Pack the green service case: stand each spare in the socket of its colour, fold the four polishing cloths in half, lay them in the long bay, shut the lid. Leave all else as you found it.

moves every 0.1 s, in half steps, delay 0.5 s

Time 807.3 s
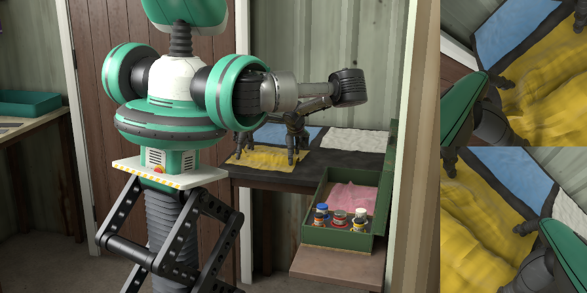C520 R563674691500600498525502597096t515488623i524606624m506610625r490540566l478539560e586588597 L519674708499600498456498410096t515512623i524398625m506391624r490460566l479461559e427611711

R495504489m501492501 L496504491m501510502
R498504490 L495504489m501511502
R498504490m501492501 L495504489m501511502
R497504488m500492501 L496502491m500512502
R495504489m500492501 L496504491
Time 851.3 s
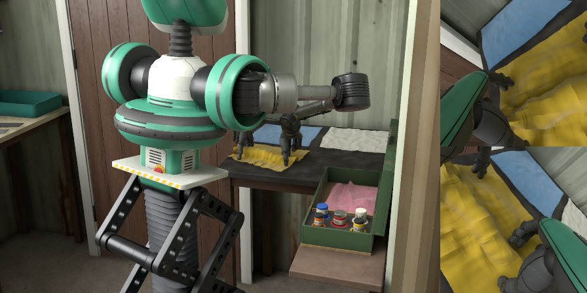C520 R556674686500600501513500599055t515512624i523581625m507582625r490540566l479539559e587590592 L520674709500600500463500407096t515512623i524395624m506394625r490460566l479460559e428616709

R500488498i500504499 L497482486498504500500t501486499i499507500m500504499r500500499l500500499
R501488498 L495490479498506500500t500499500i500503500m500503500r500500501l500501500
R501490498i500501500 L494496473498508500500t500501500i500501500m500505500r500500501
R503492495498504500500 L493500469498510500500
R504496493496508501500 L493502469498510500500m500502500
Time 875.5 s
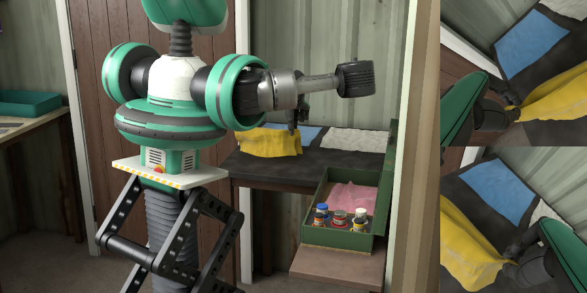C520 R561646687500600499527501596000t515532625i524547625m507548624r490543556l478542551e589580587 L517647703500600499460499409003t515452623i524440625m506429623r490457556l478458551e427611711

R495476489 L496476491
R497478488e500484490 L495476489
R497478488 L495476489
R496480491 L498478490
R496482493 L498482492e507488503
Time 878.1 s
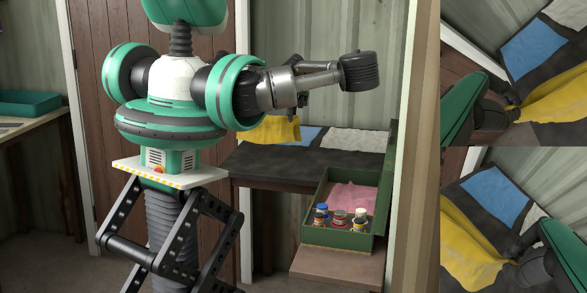C520 R559633681500600499527501596000t515532625i524547625m507548624r490543556l478542551e589573581 L515633698500600499460499409003t515452623i524440625m506429623r490457556l478458551e431606713

B498503437
B498503430
B498503424
B498503420
B498504418
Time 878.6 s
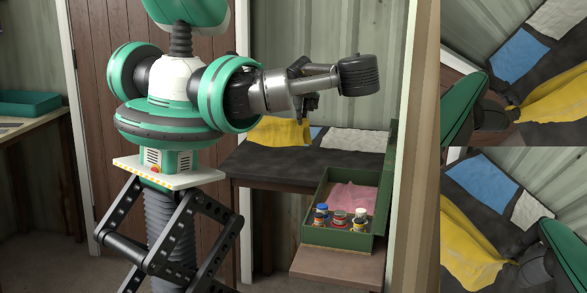C520 R568633670500600499538501592000t515532625i524547625m507548624r490543556l478542551e586573569 L525633692500600499449499414003t515452623i524440625m506429623r490457556l478458551e442606716

B498504417
B498504417
B498503420
B498503424
B498503429
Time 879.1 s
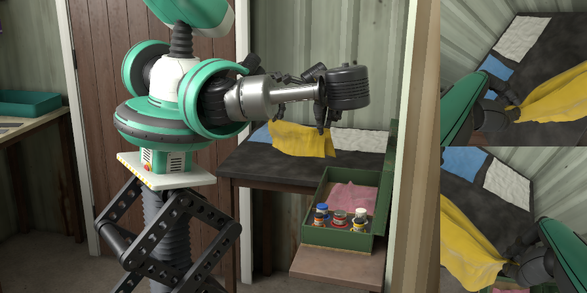C520 R581633641499600500561501579000t515532625i524547625m507548624r490543556l478542551e572573540 L546633673499600499428499431003t515452623i524440625m506429623r490457556l478458551e471606719

B498503435
B499503443
B499502453
B499502463
B499501473
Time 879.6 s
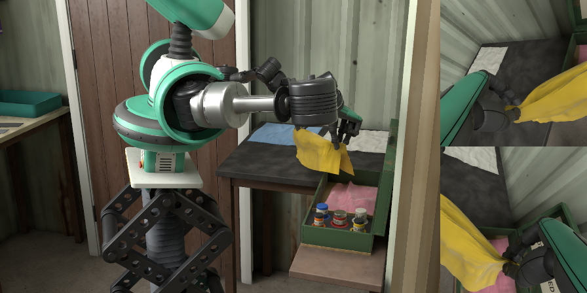C520 R586633607499600500581501558000t515532625i524547625m507548624r490543556l478542551e548573512 L562633648499600499411499454003t515452623i524440625m506429623r490457556l478458551e503606713

B500501484
hold
hold
hold
hold
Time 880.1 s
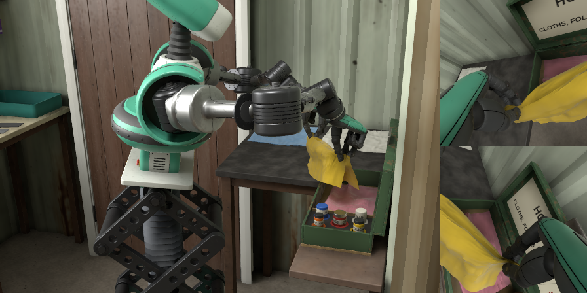C520 R584633586499600500590501543000t515532625i524547625m507548624r490543556l478542551e529573498 L568633630499600499404499471003t515452623i524440625m506429623r490457556l478458551e523606704

hold
hold
hold
hold
hold
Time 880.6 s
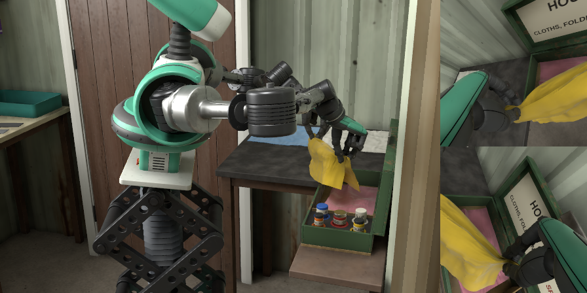C520 R584633584499600500591501541000t515532624i524547625m507548624r490543556l478542551e526573497 L568633629499600499404499472003t515452623i524440625m506429623r490457556l478458551e526606703

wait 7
R500500498500504498500 L506500499500504498500
R499500496501508498500 L514500499501508498500
R500498492501512496500 L522500497501514496500
R500498490501516496500 L528498496501518494500
R499498488501520496500 L534498494503520493500
R499500488501524494500 L536498496503522493500
R499500488500524492500 L537500493502524491500
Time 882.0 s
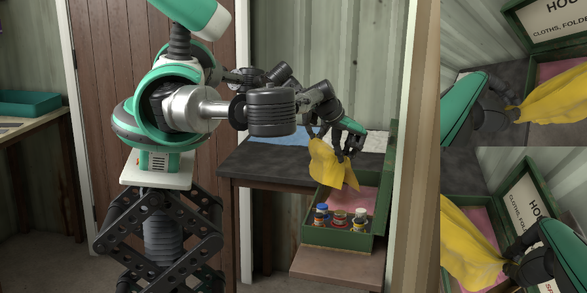C520 R584633583500600500592500540000t515532624i524547625m507548624r490543556l478542551e526573497 L569633628500600499403499474003t515452623i524440625m506429624r490457556l478458551e526606703

R500500490500522492500 L537502493500524490500
R500500490500522492500 L537502491500524490500
R500502490500522490500 L537502491500522490500
R500504490500522490500 L535502490500522490500
R500506492500522490500 L535504490499522488500
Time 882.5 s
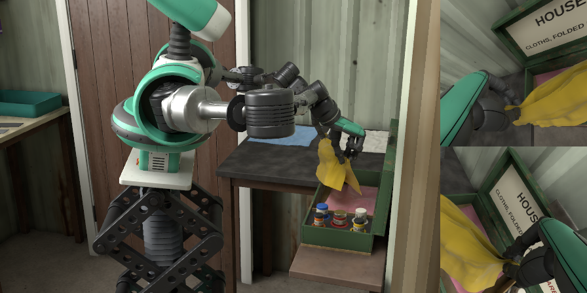C520 R584633580505600501597495523000t515532624i524547625m507548624r490543556l478542551e525574496 L577633627505600501401505491003t515452623i524439625m506429624r490457556l478458551e525605704

R500506492500522490500 L535504490497522488500
R503506493499522488500 L535506490497520488500
R504508493497520486500 L535508490497518486500e495500505
R504512493497520486500 L534512488497518486500
R503516495497520486500 L533514490497518486500
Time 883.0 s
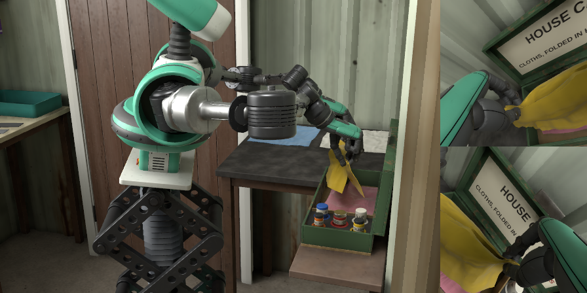C520 R585634578513599499599487504000t514532624i524547625m507548624r490543556l478542551e526575497 L587634625513599499402513512003t515452623i524439625m506429624r490457556l478458551e524605706

R505518497496518484500 L530516489497516486500
R505522497494514485500 L527522492494514485500
R505526497494512485500 L523524493494512485500
R505524497495508489500 L515524494495508487500
R503520497498502492500 L511520495496504491500
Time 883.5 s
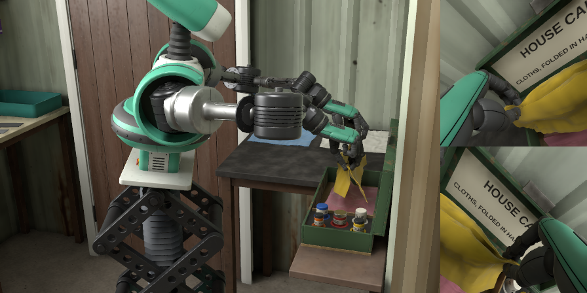C520 R586636576524597494596476485000t514532624i524547625m507548624r490543556l478542551e529576500 L597636622524597494407524529003t515452623i524439626m506429624r490457556l478458551e523606707

R503514497499500494500 L507516496496500493500
R502510500499500496500 L503510497499500494500
R500506500 L502506500
hold
hold
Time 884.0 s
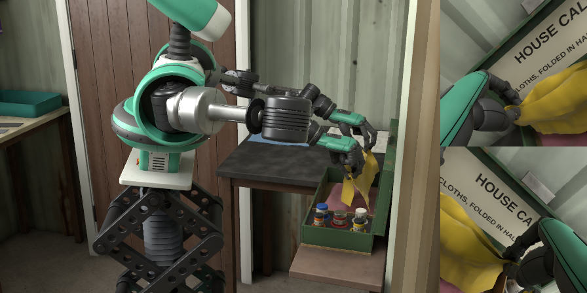C520 R588641575534593488590464477000t514532624i524547625m507548625r490543556l478542551e534580506 L603641620533594488414535537003t515452622i524439626m506429624r490457556l478458551e521610707

hold
hold
hold
hold
hold
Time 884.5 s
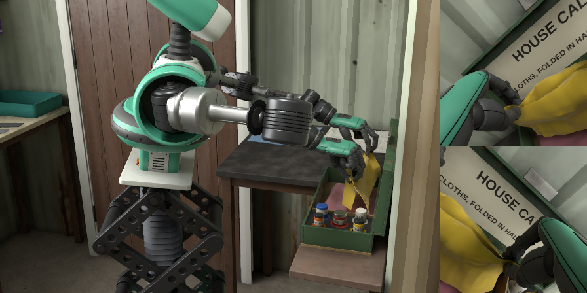C520 R588644574537592487589461477000t514532624i524547625m507548625r490543556l478542551e535582506 L604644619537592487416539537003t515452622i524439626m506429624r490457556l478458551e520612707

hold
R500500500500500498500
R500502500 L500502500500500498500
R502506500499500496500 L502504500499500496500
R504508499496500493500 L504508499496500493500
R505510497496500491500e507500511 L506512499496500491500
R507512496495500489500e507500513 L508514498495498489500
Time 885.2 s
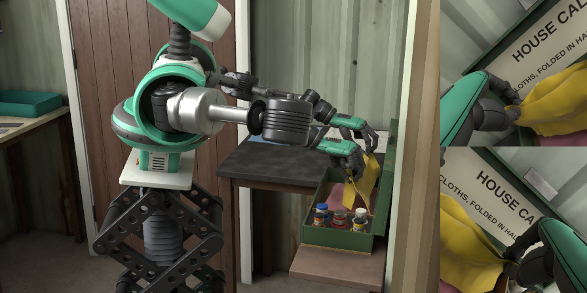C520 R588644574536592487589461477000t514532624i524547625m507548625r490543556l478542551e535582506 L604644619537592487415539537003t515452622i524439626m506429624r490457556l478458551e520612707

R510512498495500487500e510494516 L511512495495498487500
R512512497495500487500e515480527 L513510495495500487500
R515510494495500487500e519458537 L513510495495500487500
R515506494495500487500e518454541 L518504496494500485500
R517506492495500487500e515462540 L517506494494500485500
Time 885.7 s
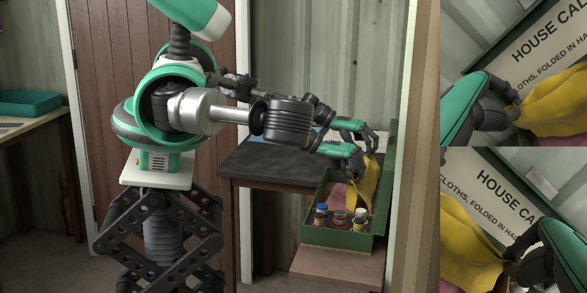C520 R589645574541590485587457478000t514532624i524547625m507548625r490543556l478542551e535582508 L605645619541590485417543536003t515452622i524439626m506429624r490457556l478458551e518614707

R519502492495500487500e511468538 L519502493497500486500e497514488
R519504492495500489500e510476535 L517504494497500488500
R517500494498502490500e507480531 L517498494497500488500
R513504495498502492500e507492521 L511506495496500493500
R509498496499500494500e504490516 L512498497497500495500
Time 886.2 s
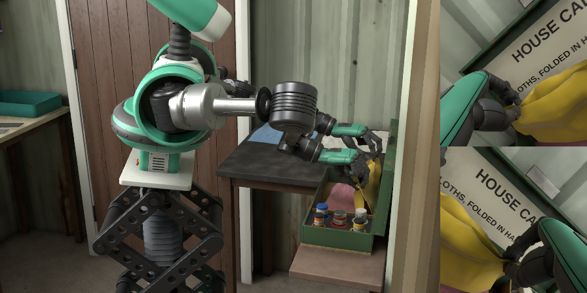C520 R593648573551584481582446480000t514533624i524547625m507548625r490543556l478542551e539576515 L609648617551584482423554533003t515452622i524439626m506429624r490457556l478458551e517619705

R505504497497500497500e505498511 L505506497499500496500
Re501496504
hold
hold
hold
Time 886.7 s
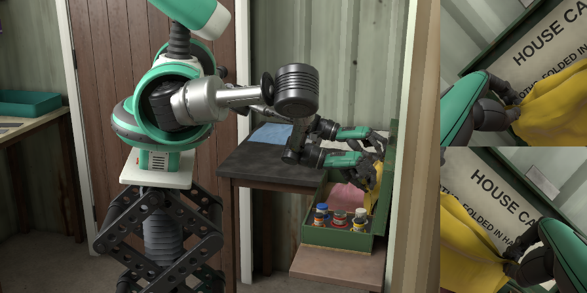C520 R598648571560577479575437482000t514533624i524547625m507548625r490543556l478542551e541570523 L614648616559578479429563531003t515452622i524439626m506429624r490457556l478458551e516623702

hold
hold
hold
L500498500
hold
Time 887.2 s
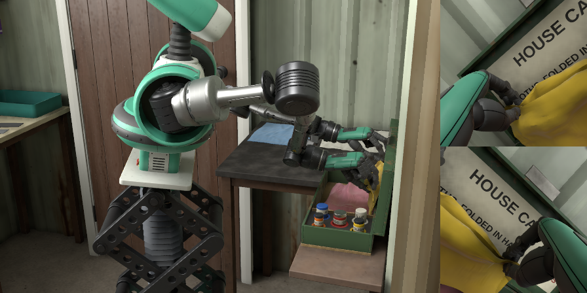C520 R599648570561576478574436482000t514533624i524547625m507548625r490543556l478542551e542570525 L615648615561576479430564531003t515452622i524439626m506429624r490457556l478458551e516624701

R500500500 L500500500
R500504500 L500504500
R498508500e502498510 L498508500
R498512500 L498512500
R497514503502498501500 L499514502
R494518501 L497518503500500502500
R496516501500500502500 L496514501501500504500
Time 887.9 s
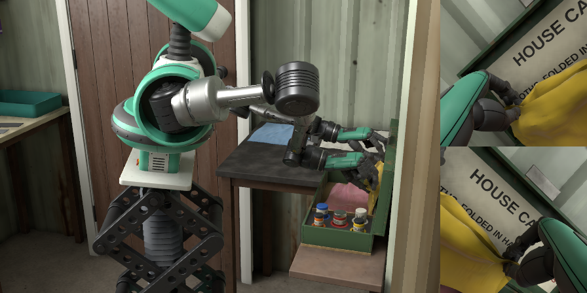C520 R599649570561576478574436482000t514533624i524547625m507548625r490543556l478542551e542570525 L615649615561576479430564531003t515452622i524439626m506429624r490457556l478458551e516625701

R494516501501500504500 L494516501501500504500
R492514502501500506500 L493514504501500506500
R490512502501500506500 L491514504501500506500
R489512505501500506500 L489512505503500505500
R487512505504500507500 L487512505504500507500
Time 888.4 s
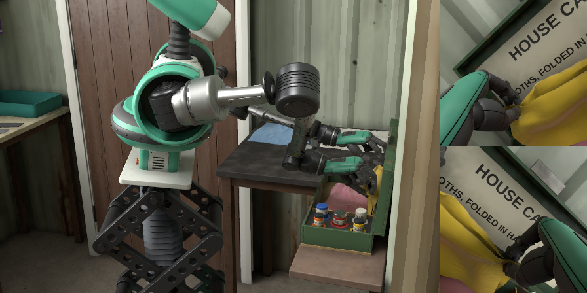C520 R598652571560577479575436482000t514533624i524547625m507548625r490543556l478542551e543571526 L615652616560577479430564531003t515452622i524439626m506429624r490457556l478458551e515626700

R487510505504500507500 L487508505502500508500
R487508505504500507500 L486508503502500508500
R485508506502500508500 L485508506504500507500
R484506504502500508500 L485508506504500507500
R482506504502500508500 L483508506502500508500
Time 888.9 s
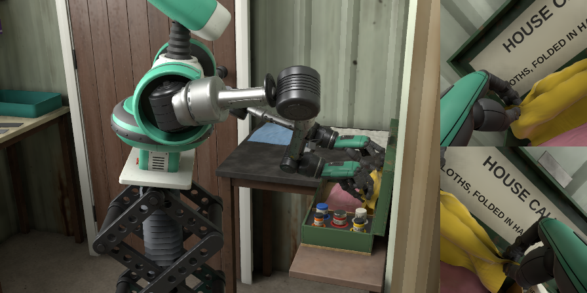C520 R596656572557580480578440482000t514533624i524547625m507548625r490543556l478542551e543572527 L612656616557580480427560532003t515452622i524439626m506429624r490457556l478458551e514625701

R483506506502500508500 L483506506502500508500
R483506506501500506500 L483506506502500508500
R483506506503500505500 L483506506504502507500
R483506506504500507500 L483506506504502507500
R483504506502500508500 L483504506501500506500
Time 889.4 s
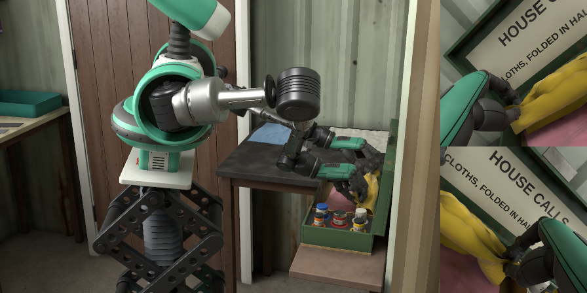C520 R592659573551584482582446480000t514533624i524547625m507548625r490543556l478542551e543573526 L608659618551584482423554534003t515452622i524439626m506429624r490457556l478458551e514623703

R483504506501500506500 L483504506501500506500
R483504506501500506500 L483504506503500505500
R481506507501500506500 L483504506503500505500
R481506505501500506500 L483504506501500506500
R481504507503500505500 L483504506502500508500e501490512
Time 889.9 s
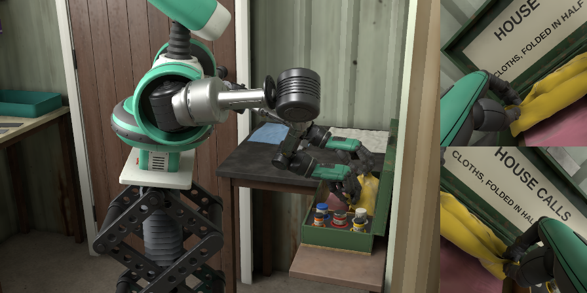C520 R588661575545588484585452479000t514533624i524547625m507548625r490543556l478542551e543573525 L604661620545588484420548535003t515452622i524439626m506429624r490457556l478458551e513621706

R483504506504500507500e500496500 L483504506502500508500e500488510
R483504506 L483504506501500506500e498492509
R483502506501500506500 L481502507503500503500
R483504506 L481506507503500503500
R487502505501500504500 L487502505501500504500
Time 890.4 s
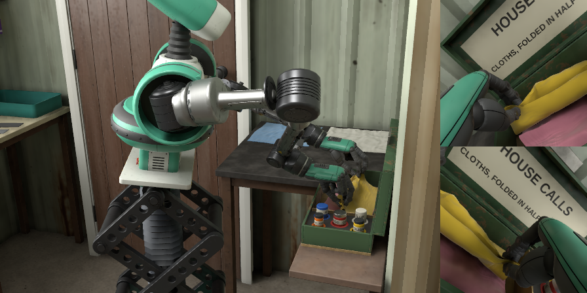C520 R583662576541590485587456478000t514532624i524547625m507548625r490543556l478542551e543574525 L599662621541590485417544536003t515452622i524439626m506429624r490457556l478458551e512620708

R488502503 L491502504501500504500
R492502502500500502500 L493502504
R494502501
L498500500
hold
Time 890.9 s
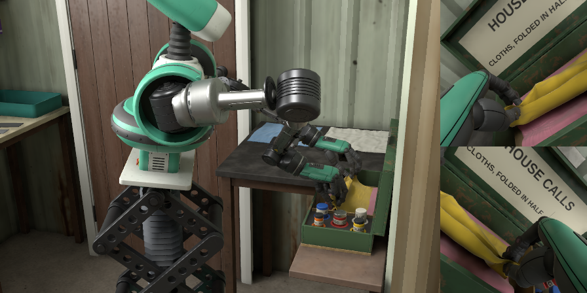C520 R578663578537592487589461477000t514532624i524547625m507548625r490543556l478542551e543574526 L594663623536592487415539537003t515452622i524439626m506429624r490457556l478458551e511618710

hold
Rt502515495i498494497m499496497 Lt502492496i499509497m500501500r500500501
Rt501508497i500503500m499504499r500500503l500500502 Lt501504500i499503499m500502501r500501502l501501503
Rt501499499i501513501m500513500r500496506l501497505 Lt500517502i500496500m500504502r500501505l501503505
Rt500495500i500515501m500515501r500497508l501496506 Lt500520502i500493500r500502505l500501504
Rt500493501i500516500m500512501l501498505 Lt500517501l500501502
Rt500496501i499507500m500505501r500500504l500500503 Lt500508500m500501500r500500502l500500502
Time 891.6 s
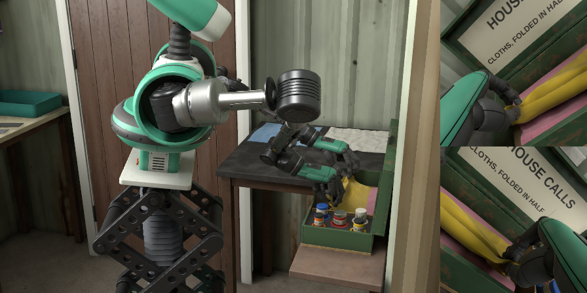C520 R577664579535593487590462477000t514532624i524547625m507548625r490543556l478542551e543574526 L593664623535593487415537537003t515452622i524439626m506429624r490457556l478458551e510618711

Lr500500502
Rl500500501 Ll500500502
Lr500500502l500500502
Lr500500502
hold
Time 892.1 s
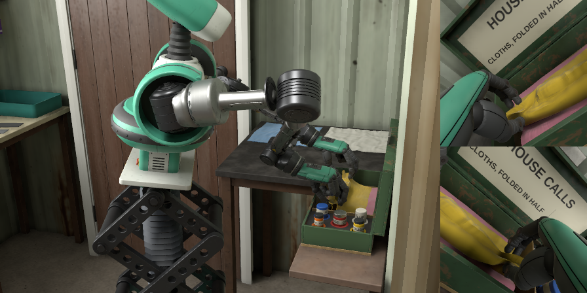C520 R577664579535593487590463477015t515531624i524560626m507562625r490540563l479538557e543574526 L593664623535593487415537537020t515469624i524435625m506432626r490459561l479460556e510618711

Lr500501501
Lr500501501
hold
R500496500 L498496500
R498492500 L496492501
R496486501 L496486501
R494480501 L494480501
R494474501500500502500 L494474501500500502500
R494470501503500503500 L494470501501500504500
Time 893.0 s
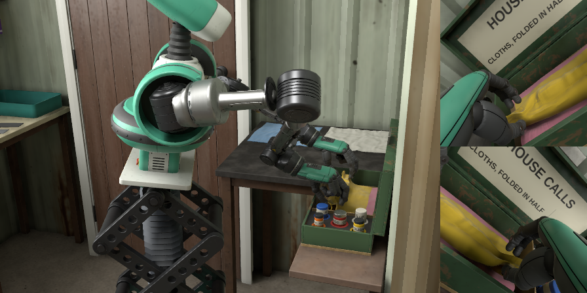C520 R577664579535593487590462477021t515528624i523565625m507565625r490540566l478539559e543574526 L593664623535593487415537537026t515474624i524433625m506433626r490460566l478460559e510618711

R494468501503500505500 L492468502501500506500
R494468501502500508500 L492468502504500507500
R494468501502500508500 L492468502504500507500
R494468501502500508500 L492468502504500507500
R493468504502500508500 L495470503502500508500
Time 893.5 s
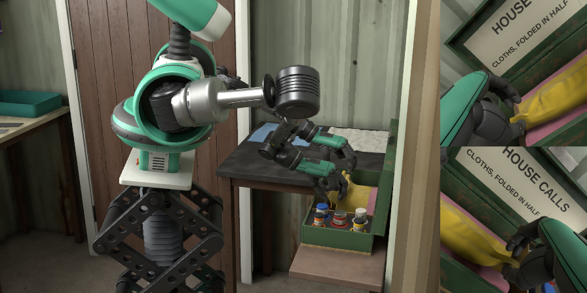C520 R576659579535593488590463477021t515528624i523565625m507565625r490540566l478539559e542571525 L592659624534593487414537537026t515474624i524433625m506433626r490460566l478460559e510616712

R493468504504500507500 L495468503502500508500
R495470505504500507500 L493468506502500508500
R495470505502500510500 L493468506504500509500e511474504
R493470506502500510500 L493470506504500509500
R493468506504500509500 L493470506504500509500
